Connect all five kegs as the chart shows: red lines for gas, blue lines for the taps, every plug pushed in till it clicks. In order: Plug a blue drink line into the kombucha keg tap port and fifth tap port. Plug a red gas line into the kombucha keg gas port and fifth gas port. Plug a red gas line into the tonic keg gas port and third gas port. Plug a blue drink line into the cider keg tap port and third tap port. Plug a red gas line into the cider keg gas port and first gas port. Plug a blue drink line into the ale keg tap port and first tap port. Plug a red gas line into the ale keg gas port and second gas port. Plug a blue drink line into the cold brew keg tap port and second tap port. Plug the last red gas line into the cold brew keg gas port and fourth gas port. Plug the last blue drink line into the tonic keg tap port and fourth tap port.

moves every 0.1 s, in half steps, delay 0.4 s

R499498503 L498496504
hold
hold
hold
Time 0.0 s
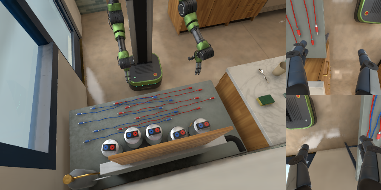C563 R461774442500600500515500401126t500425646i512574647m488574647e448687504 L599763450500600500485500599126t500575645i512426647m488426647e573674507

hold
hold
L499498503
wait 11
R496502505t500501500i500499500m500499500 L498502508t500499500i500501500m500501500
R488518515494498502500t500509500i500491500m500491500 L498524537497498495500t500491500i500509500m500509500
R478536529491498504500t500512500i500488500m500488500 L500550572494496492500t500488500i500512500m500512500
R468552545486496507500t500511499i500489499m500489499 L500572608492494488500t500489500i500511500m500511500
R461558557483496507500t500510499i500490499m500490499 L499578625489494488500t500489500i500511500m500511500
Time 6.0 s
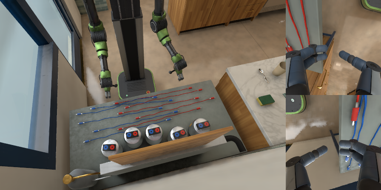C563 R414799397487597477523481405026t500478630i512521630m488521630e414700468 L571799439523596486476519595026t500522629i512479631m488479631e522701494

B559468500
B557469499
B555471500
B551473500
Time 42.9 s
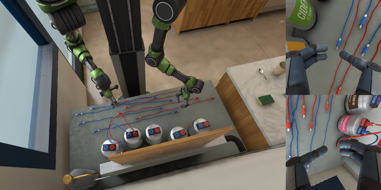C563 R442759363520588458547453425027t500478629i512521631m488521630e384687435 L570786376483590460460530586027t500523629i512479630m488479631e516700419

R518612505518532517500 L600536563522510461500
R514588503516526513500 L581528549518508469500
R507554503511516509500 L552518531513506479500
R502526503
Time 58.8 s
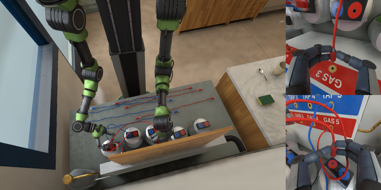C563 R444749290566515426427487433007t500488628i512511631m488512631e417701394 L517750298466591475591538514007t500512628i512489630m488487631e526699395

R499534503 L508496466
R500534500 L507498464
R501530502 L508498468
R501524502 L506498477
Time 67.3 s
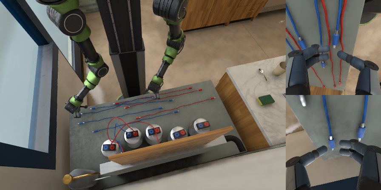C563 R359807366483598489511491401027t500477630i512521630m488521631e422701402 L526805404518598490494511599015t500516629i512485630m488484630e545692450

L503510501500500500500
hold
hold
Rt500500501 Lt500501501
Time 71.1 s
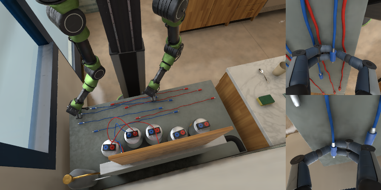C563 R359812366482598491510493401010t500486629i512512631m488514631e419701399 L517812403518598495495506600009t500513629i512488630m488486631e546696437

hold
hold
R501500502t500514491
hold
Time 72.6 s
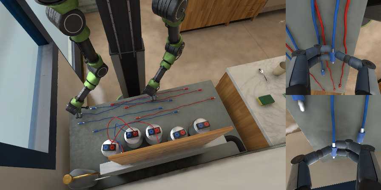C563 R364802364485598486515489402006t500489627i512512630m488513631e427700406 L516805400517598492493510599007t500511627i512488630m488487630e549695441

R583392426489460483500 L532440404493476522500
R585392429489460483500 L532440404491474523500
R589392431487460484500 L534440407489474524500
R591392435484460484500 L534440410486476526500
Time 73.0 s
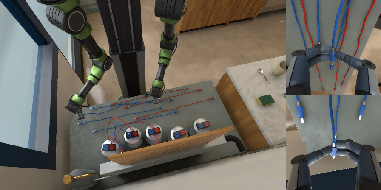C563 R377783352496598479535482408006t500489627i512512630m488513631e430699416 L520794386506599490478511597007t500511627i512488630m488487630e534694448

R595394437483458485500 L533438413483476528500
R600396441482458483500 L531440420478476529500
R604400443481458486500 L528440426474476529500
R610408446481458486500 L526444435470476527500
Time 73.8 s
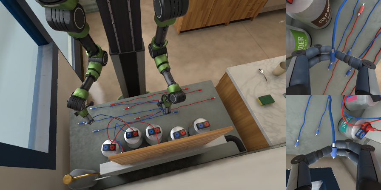C563 R411746328525591468569460440006t500489627i512512630m488513631e422698421 L530772354479592468446516582007t500511627i512488630m488487630e519698435

R646464460489458491500 L526458442467480529500
R650474465492458491500 L526460442467480529500
R651480467493458490500 L526460442467480529500
R652484468494460492500 L528462441466480528500
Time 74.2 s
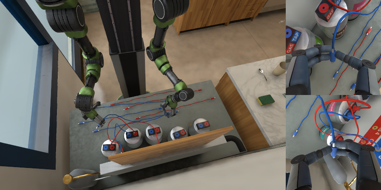C563 R434734320539586467579450464006t500489627i512512630m488513631e416700415 L535764343470580447432521570007t500511627i512488630m488487630e516699431

R654488467494460492500 L526464442466480528500
R655490469496462493500 L528464441466480528500
R654492472497462492500 L528464441466480528500
R654494472497462492500 L527466439466480528500
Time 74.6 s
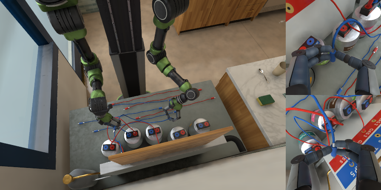C563 R461731314551582475583445487006t500489627i512512630m488513631e417701402 L539756332465561429420520556007t500511627i512488630m488487630e518700425

R654494475497462492500 L525468440466480528500
R653496473496464493500 L523474444469482526500
R645496473497466495500 L522482450472484523500
R614502465498474497500 L514500464481488518500
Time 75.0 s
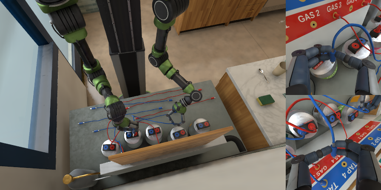C563 R488729308558580486581442507006t500489627i512512630m488513631e426700387 L544750320466539414411516542007t500511627i512488630m488487630e521701420

R575510457498484497500 L508520480488492511500
R534510465 L501524494
R512504482
hold
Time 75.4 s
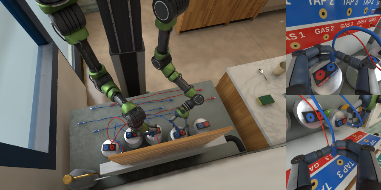C563 R514729303562578497577440524006t500489627i512512630m488513631e439696374 L549746310471519406405509531007t500511627i512488630m488487631e526701415

hold
hold
hold
hold
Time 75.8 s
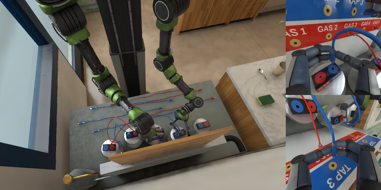C563 R519731298563578498575440527006t500489627i512512630m488513631e442693370 L549749309472516405405508529007t500511627i512488630m488487631e528701414

hold
hold
R494498502 L497496502
L495496503
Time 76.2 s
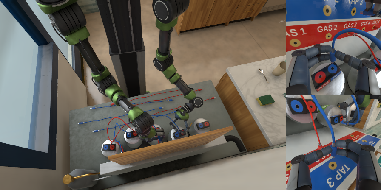C563 R519731298563578498575440527006t500489627i512512630m488513631e442693370 L549749310472516405405508529007t500511627i512488630m488487631e528701414

hold
hold
hold
hold
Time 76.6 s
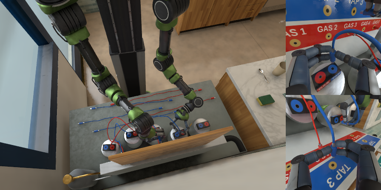C563 R518731298563578498575440527006t500489627i512512630m488513631e442693370 L549749310472516405405508529007t500511627i512488630m488487631e528701414

hold
hold
hold
hold
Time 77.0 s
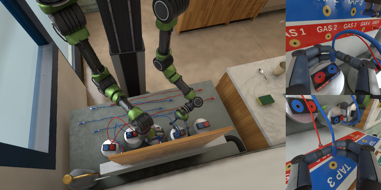C563 R518731298563578498575440527006t500489627i512512630m488513631e442693370 L549749310472516405405508529007t500511627i512488630m488487631e528701414

hold
R499496488502500499500 L500512500
R499494474503498501500 L500526500501500502500
R502494463 L500536500
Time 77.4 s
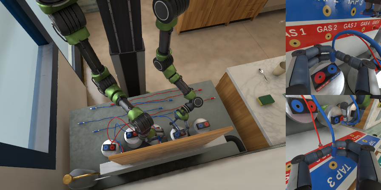C563 R518731298563578498575440527006t500489627i512512630m488513631e442693370 L549749310472516405405508529007t500511627i512488630m488487631e528701414

R503496462 L500536500
R504498466 L501532502
R502498474 L499524503
L498514504
R499496496
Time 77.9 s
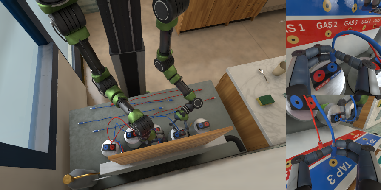C563 R519730294563578500575439527006t500489627i512512630m488513631e445691365 L549754309472516405405507529007t500511627i512488630m488487631e530701411

hold
hold
hold
R499500496 L498506501
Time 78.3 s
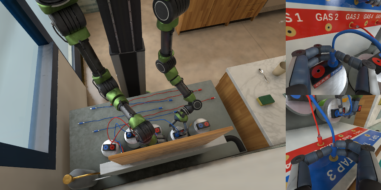C563 R519730289563578500575440527006t500489627i512512630m488513631e446690362 L549758309472516405405507529007t500511627i512488630m488487630e531701410

R501500490 L498510501
R501498487 L498514501
R502498484 L497516499
R503500486 L497514499
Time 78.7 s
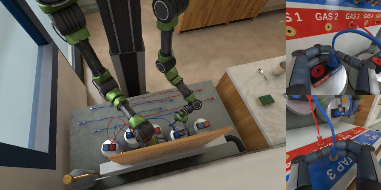C563 R519730289563578500575440527006t500489627i512512630m488513631e446689362 L549758309472516405405507529007t500511627i512488630m488487631e532701410

R503500486 L496516501
R502498484 L496516501
R503498483 L497518499
R503498483t500513492i500488492m500487492
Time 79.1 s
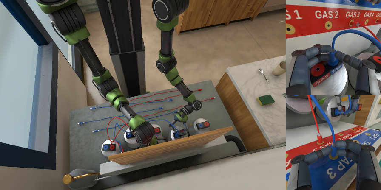C563 R520730288563578500575440527006t500489627i512512631m488513631e447688361 L549759309472516405405507529007t500511627i512488630m488487631e533701408

hold
hold
Rt500514491i500487492m500486492
hold
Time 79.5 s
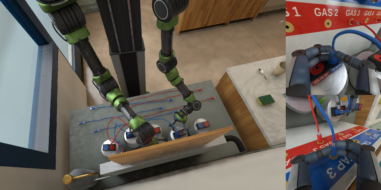C563 R520730287563578500575440527006t500489626i512512631m488513631e447688360 L549761310472516405405507529006t500511627i512488630m488487631e534701408

hold
hold
hold
hold
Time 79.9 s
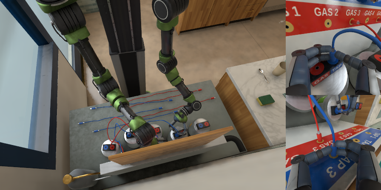C563 R520730286563578500575440527006t500489626i512512631m488513631e447688359 L549761309472516405405507529006t500511627i512488630m488487631e533701408

R500498493t500513492 L498506501t500487491i500512493m500514492
R499498496t500506496i500494495m500493495 L498502501t500493496i500506496m500507495
Rt500496501i500503498m500502498 Lt500504501i500496500m500498499
R494494499500502500500t500489503i500509500m500508500 L500500507t500510503i500491501m500493500
R473472513502506499500t500489503i500509500m500508500 L508492538t500511503i500491501m500492501
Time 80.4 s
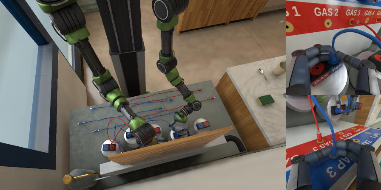C563 R520730286563578500575440527006t500489626i512512631m488513631e447688359 L549761309472516405405507529006t500511627i512488630m488487631e533701408

R450454540502512499500t500491502i500508501 L520478573t500509502i500493500m500494500
R438458587502524496500t500497500i500503500 L527460605501500497500t500503500i500497500
R440476626504536495500m500501500 L534448617503500493500
R445498652506544494500t500501500i500499500 L547456603512502482500
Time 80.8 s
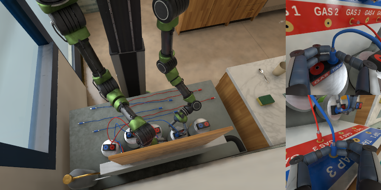C563 R520730286563578499575440526018t500482628i512517630m488517630e446689360 L550761310472517405405507529017t500517629i512483631m488483630e532701409

R450512656507546496500 L562476582523502470500m500501500
R453524654506546498500 L572496560530502458500i500501500
R456530650506548498500 L574512549534504453500
R454536648507548500500 L570528547536506452500
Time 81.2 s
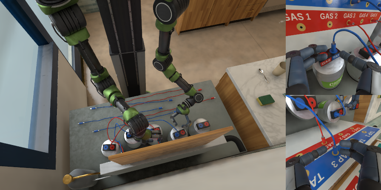C563 R510724301564576490577438513027t500477629i512522630m488521630e436697377 L555755327473519406405509529027t500522629i512478631m488478630e523701417

R450542649510548501500 L567538549538510453500
R441552643509548503500 L563546554539512455500
R434560635512548507500 L562552557541516456500
R427572621514546510500 L560560561542518458500
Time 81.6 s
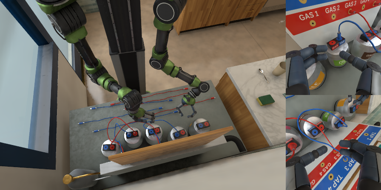C563 R502727327559576473576436488026t500478629i512521630m488521630e419701397 L567755339478541411410526534026t500522629i512479631m488479630e521701417

R421584605516546513500 L560564561541520461500
R415600585518548517500 L558566562541522461500
R413608568519548518500 L558568562542522462500
R408616547521548520500 L555570564544524461500
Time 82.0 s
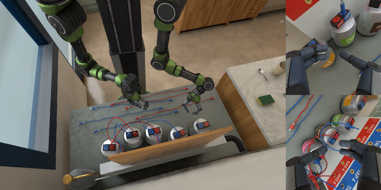C563 R492737352547579461570440462026t500478629i512521630m488521630e401699407 L579764349486565426422539549026t500522629i512479631m488479630e524701415

R408618532521548520500 L557568563545524463500
R404620518523548521500 L555568564545524463500
R406620510523548521500 L554570563543524464500
R407620504521548520500 L551568562542524465500
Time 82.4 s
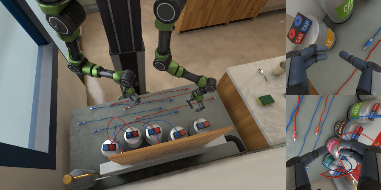C563 R476754366527587459561452437026t500478629i512521630m488521630e391696409 L590777360495584446439541568026t500522629i512479631m488479630e528701414

R412614498519546518500 L548564557540524466500
R426594497516538516500 L539554548533520471500
R443572497513528513500 L530540538525514476500
R467542501507516507500 L517524522514508486500
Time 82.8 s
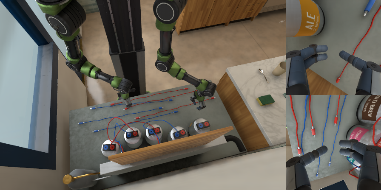C563 R459776369504594467544468416026t500478629i512521630m488521630e392696413 L600790372508595469459531586026t500522629i512479631m488479630e532701412

hold
R494504502501502502500
hold
hold
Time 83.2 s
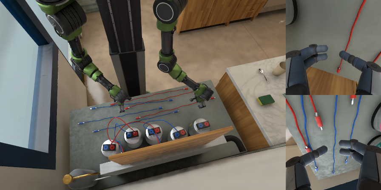C563 R446793369488597477526480406026t500478629i512521630m488521630e399697415 L607799381521597486473520594026t500522629i512479631m488479630e534701410

B500501500
B497508500
B492521500
B487535499
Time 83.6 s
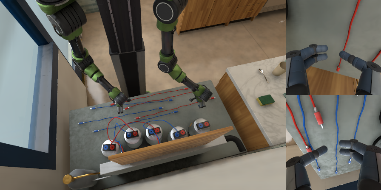C563 R445794369487597478525482405026t500478629i512521630m488521630e399697415 L608799382522597487474519595026t500522629i512479631m488479630e534701410

B484545499
R512496507498500501500 B483550500
B483548500
B485541499
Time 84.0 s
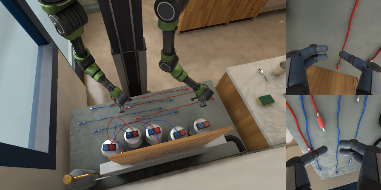C563 R451794372488597478524482405026t500478629i512521630m488521630e407697419 L614799385523597488474518595026t500522629i512479631m488479630e542701414

B489530499
B494516500
hold
hold
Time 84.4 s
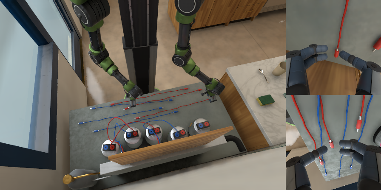C563 R474794384486596477524481405026t500478629i512521630m488521630e426697429 L636800396522597487474519595026t500522629i512479631m488479630e561701424

hold
hold
hold
hold
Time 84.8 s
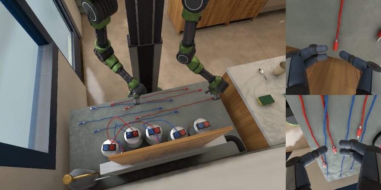C563 R475794385487597478524481405026t500478629i512521630m488521630e430697432 L638799397522597487475519595026t500522629i512479631m488479630e564701426

hold
hold
hold
R513518462500498500500
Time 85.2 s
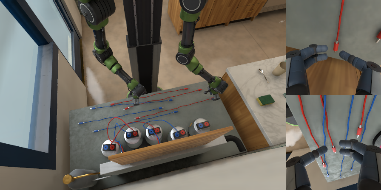C563 R476794385487597478524481405026t500478629i512521630m488521630e430697432 L638800397522597487474519595026t500522629i512479631m488479630e565701426

R530532422
R541536384500498500500
R534526371
R519510381
